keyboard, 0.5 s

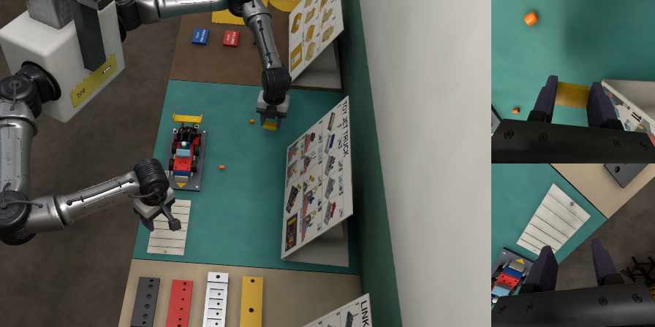R -173 1246 818, 0 100 0, -68 0 -74, 47. L 149 1304 1242, 1 100 0, 98 -1 -21, 41. Base. Camera 2194, 4 78 63, 100 -5 0

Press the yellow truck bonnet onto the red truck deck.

L> a64 r23 s40 e41 x11
